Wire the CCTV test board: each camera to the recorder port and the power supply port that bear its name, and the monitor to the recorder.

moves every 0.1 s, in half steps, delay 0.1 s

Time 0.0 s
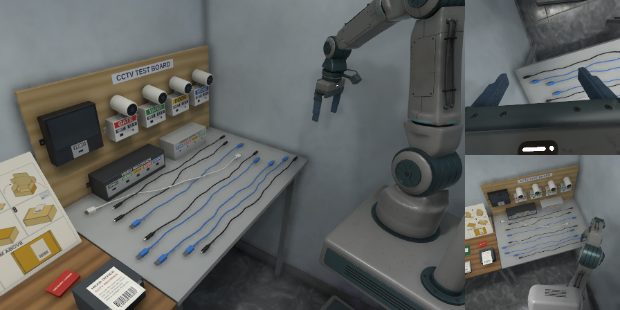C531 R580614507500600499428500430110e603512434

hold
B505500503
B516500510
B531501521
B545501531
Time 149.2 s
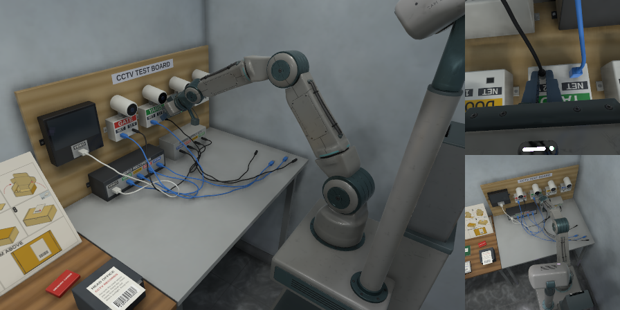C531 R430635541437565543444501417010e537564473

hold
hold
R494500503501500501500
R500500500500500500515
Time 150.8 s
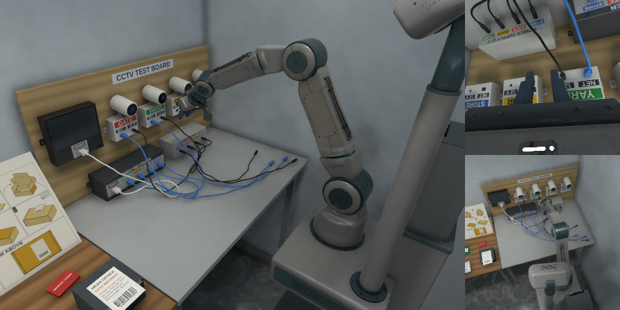C531 R453631535457575550425501434025e544554460

R585524499490536493500
R586530500489538494500
R586534500490538496500
R588536502493538496503
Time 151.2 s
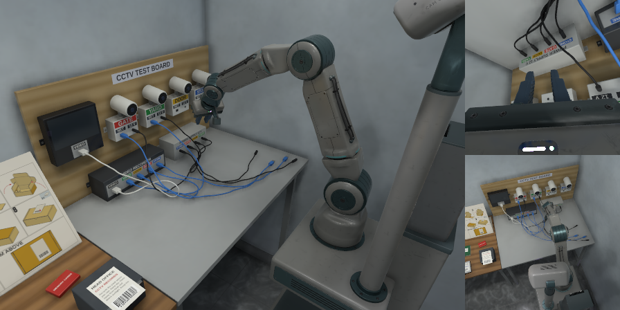C531 R471636535475580554409500458025e547551454

R589536503493538496500
R590540502493538498500
R590542502494538500500
R592542500496538499500
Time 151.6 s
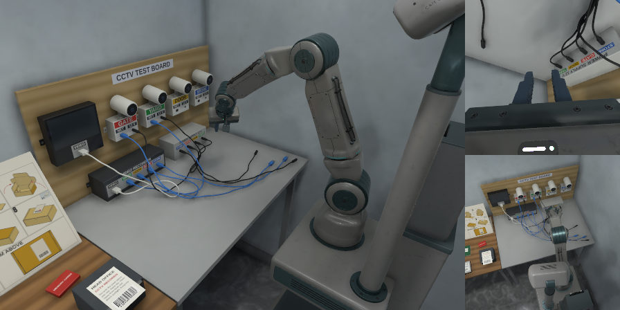C531 R491645535492583555401500485028e548550451

R592542503496538499500
R593544504497538500500
R595544503500538500500
R595544500500538500500
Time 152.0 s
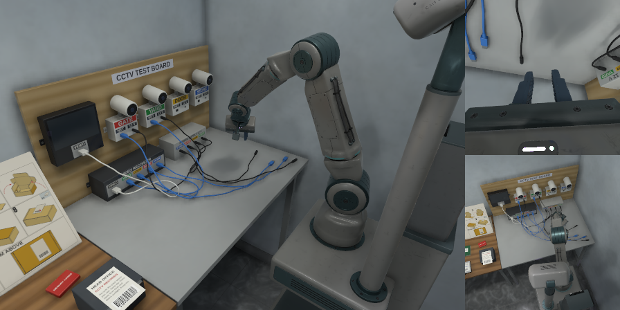C531 R511654536508585553401500514028e548550450

R593544502500538500500e491506511
R593542502501536499500e486508514
R588542502503534497500e477512514
R578542500503532497500
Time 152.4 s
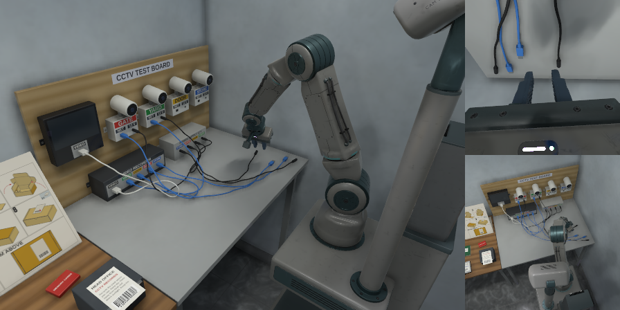C531 R534665536524584549410500544028e544552453

R557538501503526497500
R535530499503516500500
R516518499
hold
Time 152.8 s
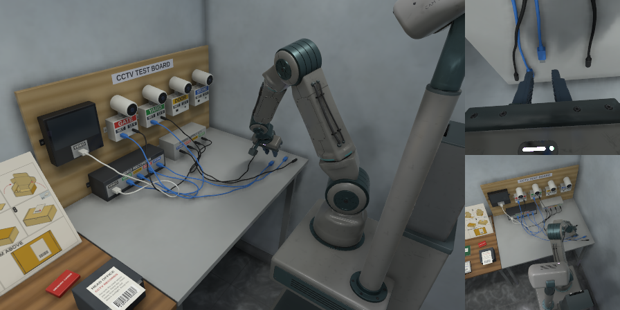C531 R543671536531583547417500555028e539555455

hold
hold
R500508503506500494500
R501514504513500490497
R501522507517500486500
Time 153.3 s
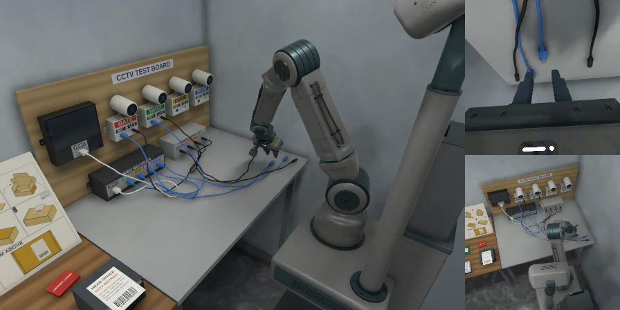C531 R543672536532582548417500555028e536556454

R503526509521500485500
R501534507523500483500
R500536506520498486500
R501534504513498493500
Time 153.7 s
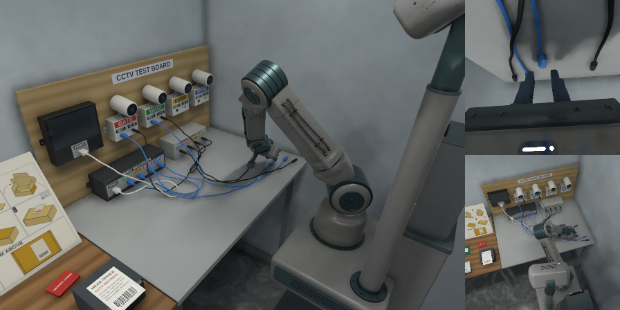C531 R543679538541568561417501555025e509576444

R501528501506500497500
R501516501
R500508500
R500508500500500500475
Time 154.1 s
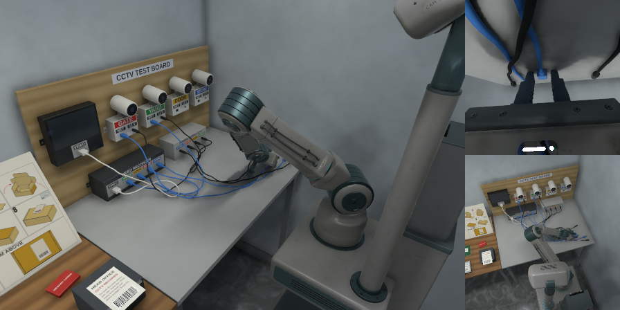C531 R544683539543564564417500555025e503583441

hold
hold
R500508503
hold
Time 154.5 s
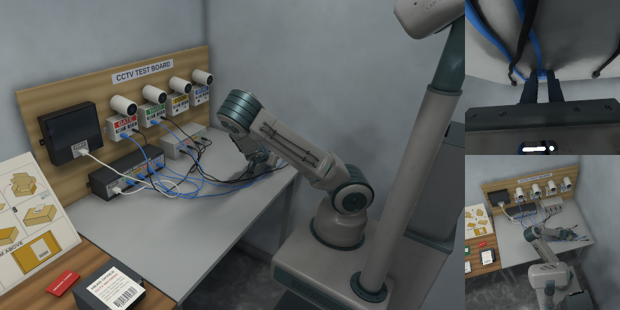C531 R544683538543563564417501555014e503584441

hold
R497486503497498503500
R490462504494494503500e546438511
R473444507493484504500e568418507
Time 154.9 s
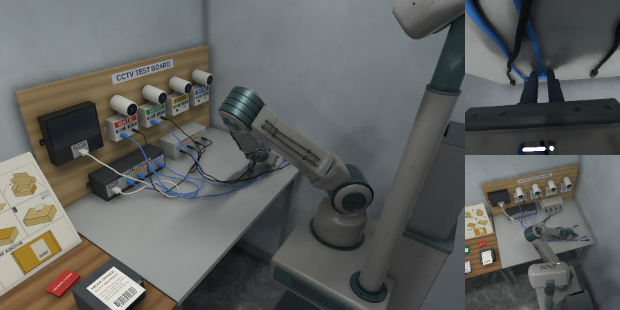C531 R543681539542564564416501554014e504582441

R449442510491474506500
R432450513490468504500
R426458516491464503500
R425466514491462503500
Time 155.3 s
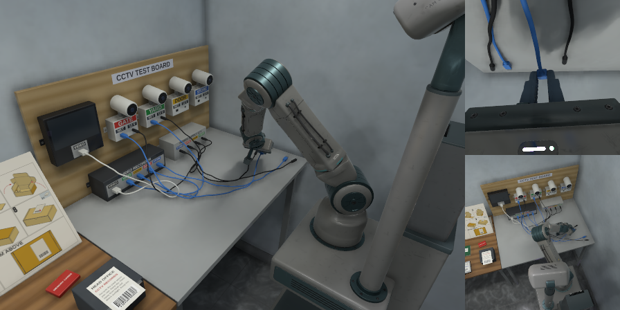C531 R531670541527570566407501536014e520566442

R422468514494462503500
R423468516496462501500
R422470514496462501500
R422470514497462500500
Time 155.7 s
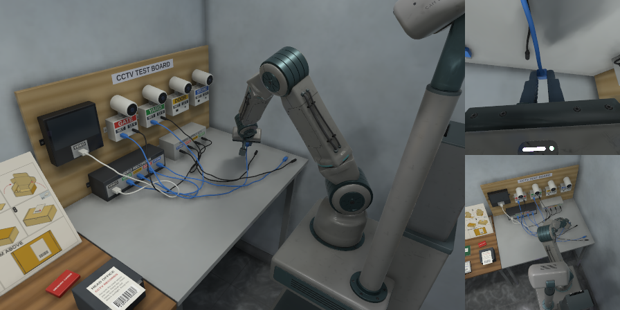C531 R514663544506573568400501508014e529558445

R422470514497462500500
R423468513499462501500
R423466513501462501500
R422468511501462501500
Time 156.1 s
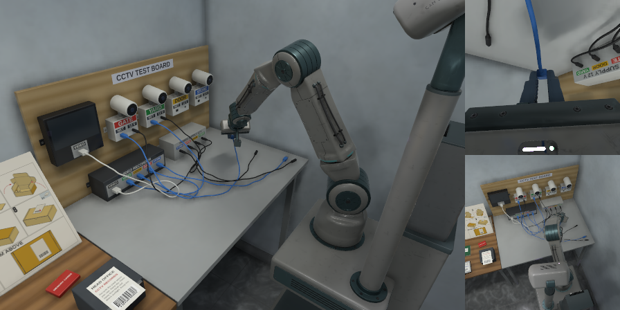C531 R495655547484574566403501476014e539554452

R423468513503462503500
R426466513503462503500
R425468511504462501500
R426468513506462503500
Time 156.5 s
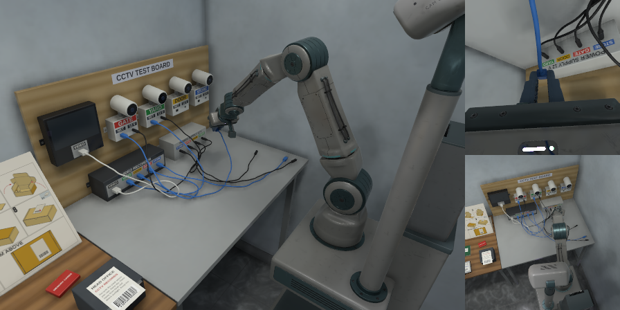C531 R480649549468573561412501453014e544554459

R426468510506462506500
R426468510507464507500
R423470513507464507500
R421472516507464507500
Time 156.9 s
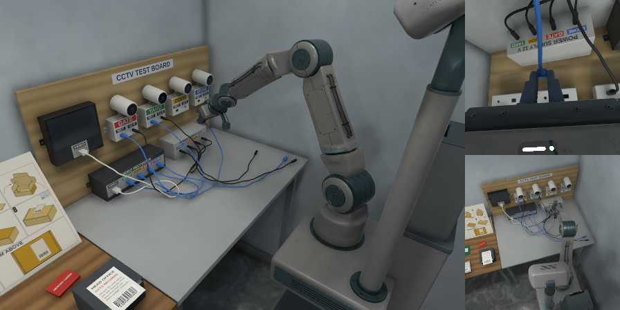C531 R462641552447568551431501428014e553557475

R425474520506468509500
R439484520504478507500
R456492518501490504500
R476498509
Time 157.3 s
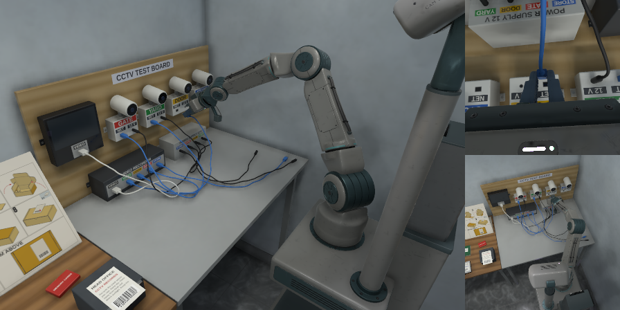C531 R448637556436564544444500417014e556566489

hold
hold
hold
R496494499501498501500
R492488500
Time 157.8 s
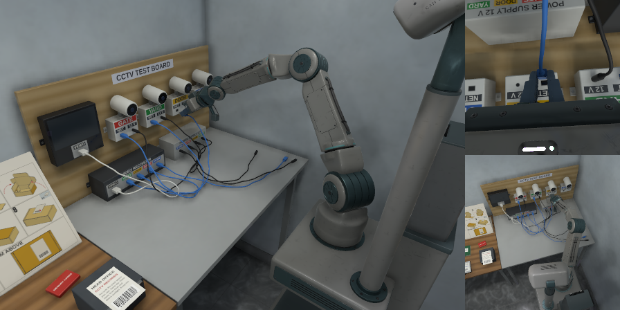C531 R447637557436564543444500417014e556567490

R490490504
R491494506
R491496506501500501500
R490498507
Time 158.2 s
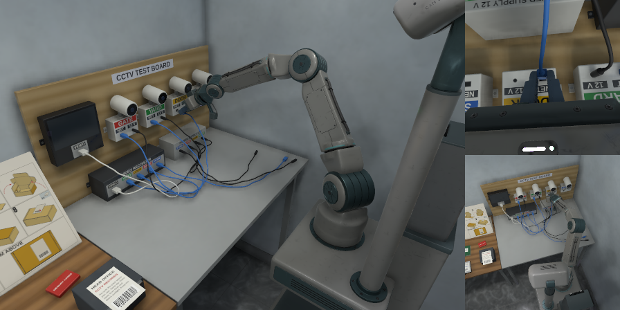C531 R446635557435563543444500417014e555567491

R489500508
R486502508
R483500508
R480500511
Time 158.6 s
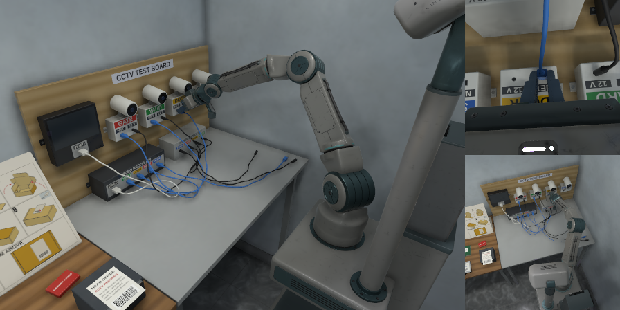C531 R444635559435563544444500417014e554569492

R479500512
R476500515
hold
R483500511
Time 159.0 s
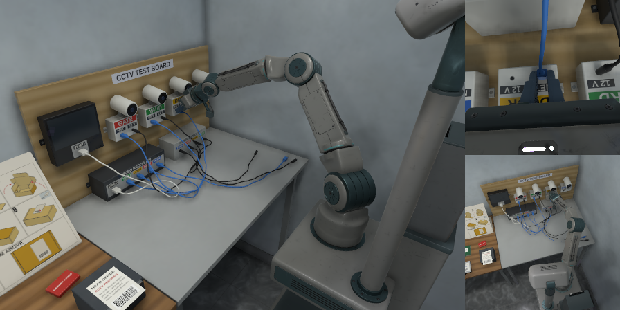C531 R442635560436564543444500417014e552571494

hold
R481500510
R483500508503500503500
R491500506501500501500
R499500499500500500514
R500500497
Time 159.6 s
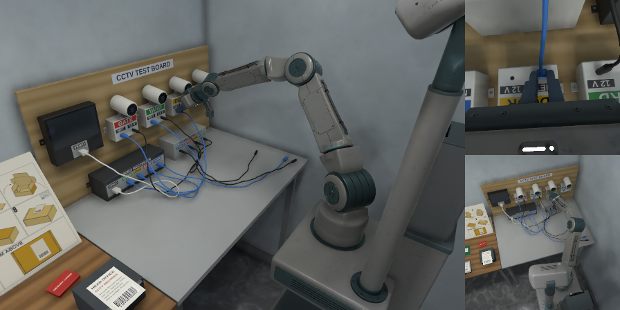C531 R442635560436564543444500417014e552571494

hold
hold
R506498500
R520486492
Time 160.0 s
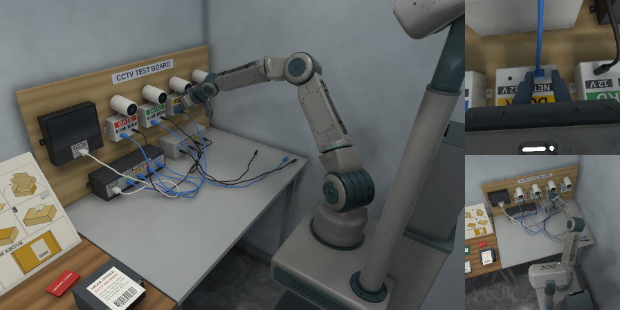C531 R442635559436564543445500417028e552571493

R537474481500504500500
R556472480499516499500e522450451
R567480486497528494500
R569496491496534493500
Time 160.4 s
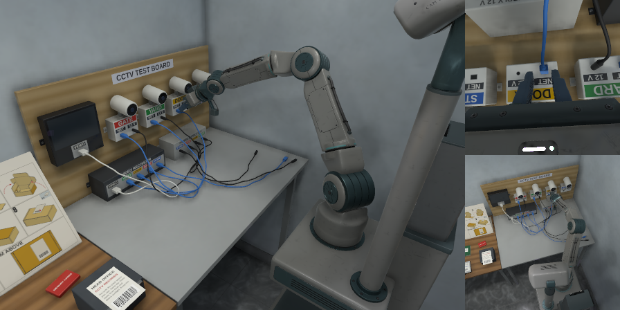C531 R451630556440565548438501422028e557561483

R565510496494536494500
R566520503493536496500
R569524505493536496500
R569530505493538496500
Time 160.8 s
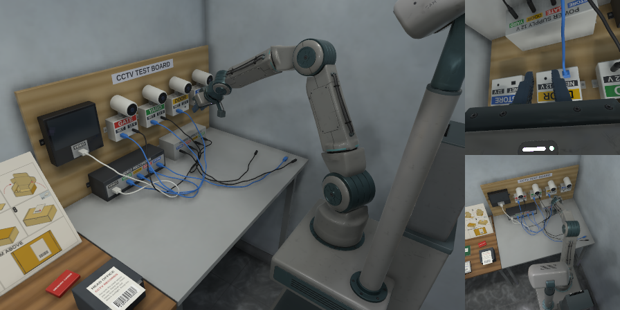C531 R464632556455568558421500438028e554556474

R568536504493538496500
R571540504494538497500
R573542504494538497500e492500491
R573544504492536497500
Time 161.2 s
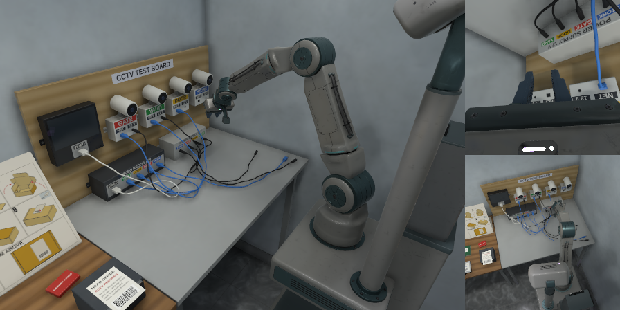C531 R480639557474572564407500463028e551554467

R575546506492536497500
R573546504493538498500
R572546503493538498500
R576546504492538500500
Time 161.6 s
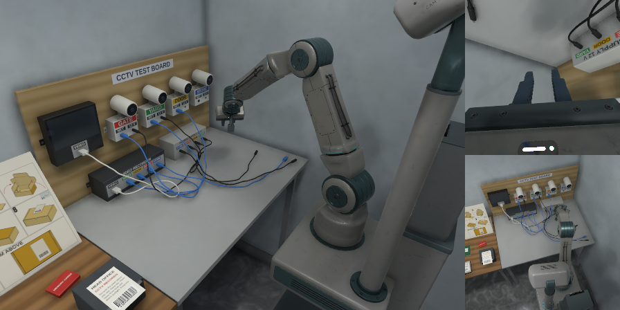C531 R498650558496576565400500494028e549555468

R576548504492538500500
R576548504493536501500
R575548503493536501500
R572546503493534501500
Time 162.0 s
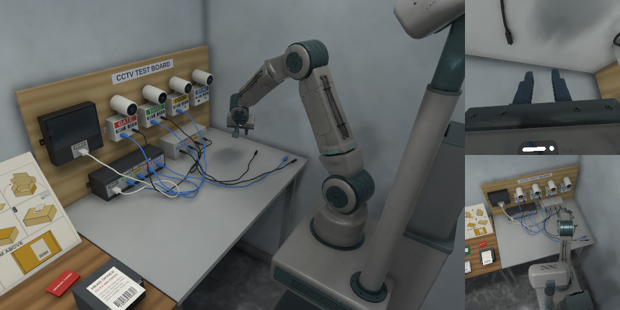C531 R513660559511580560402500518028e548557471

R564546503494532503500
R547540502496524501500
R528532501497514500500
R513518502499506501500
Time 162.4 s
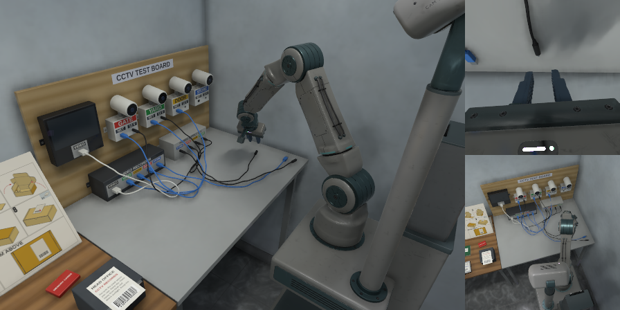C531 R527670560524582552409500541028e546561476

hold
hold
R499500499
R500502500501500499497
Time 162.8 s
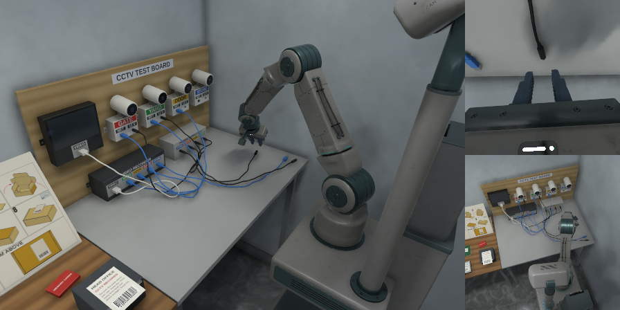C531 R528672560524583551410500543028e545561477

R500506500506498497500
R500512503513494493500
R500520503519490490500e455516485
R501526504523488489500e442524481
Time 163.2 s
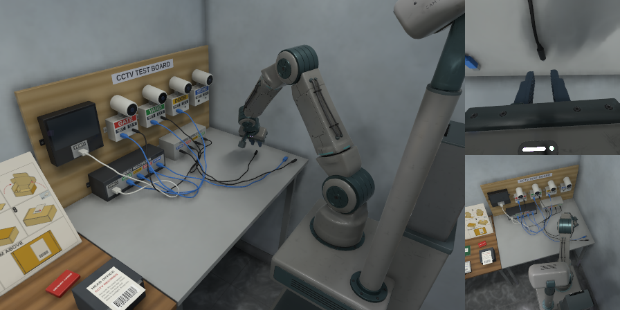C531 R528673560525579555409500541025e542562475

R501532504524486491500e430534479
R500536503523488492500e431540483
R500536503514492495500
R500530503509496497500
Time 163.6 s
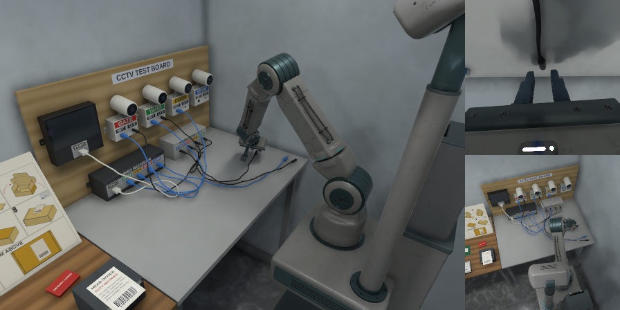C531 R528680561524567570405500532025e528569471

R500518500
hold
R499508499497500500475
hold
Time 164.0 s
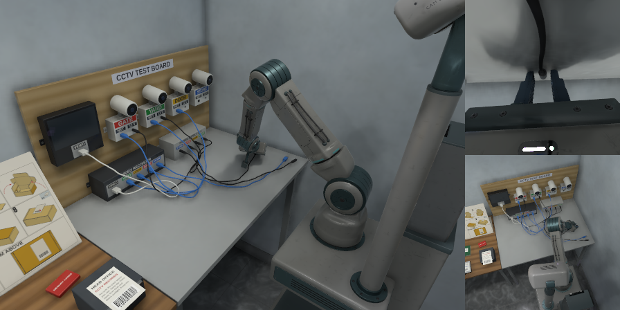C531 R528683562524563574405500531025e525572472

hold
hold
hold
hold
R500488500
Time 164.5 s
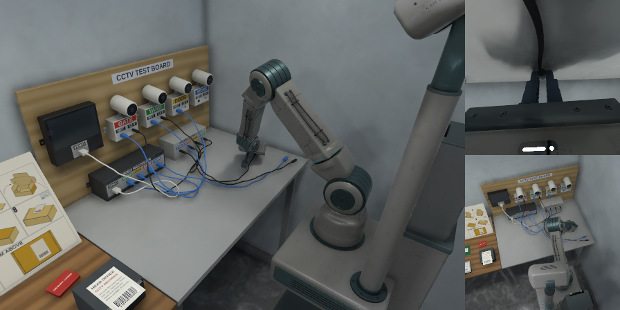C531 R528683561524563574405500531010e525572472

R496466499496496501500
R479446501494486503500
R459442504489478503500
R445450506489472503500
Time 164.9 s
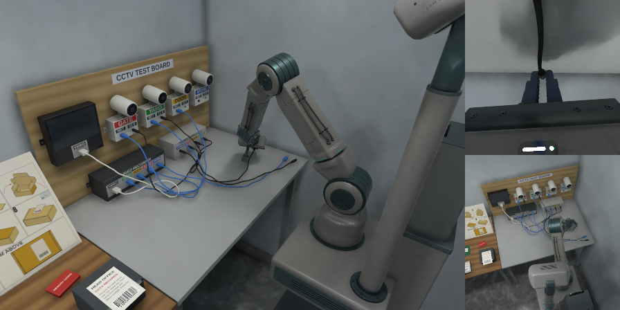C531 R525675561518567572403500524010e529567469

R438460505490468501500
R435464504490466501500
R433466506493464501500
R433464506496464501500
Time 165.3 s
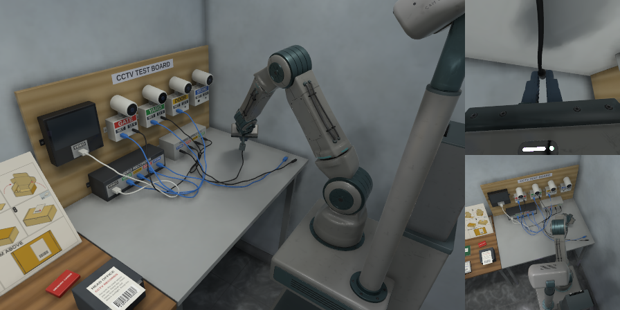C531 R509665563498573569400500496010e538560467

R432466504497464500500
R433464506497464500500
R433464506499464499500
R435462504500464500500
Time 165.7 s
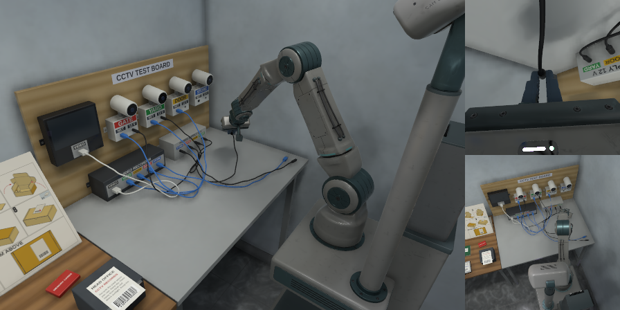C531 R495658564480574564405501470010e546558471

R435460502501464501500
R435460502503464503500
R435462502506466503500
R436462503506466503500
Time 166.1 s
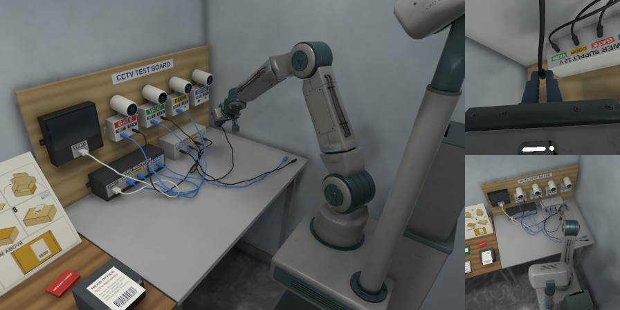C531 R482650564465573559414500449010e553558476

R438460502507464504500
R439462503507464507500
R436462503507466507500
R433466509507470507500
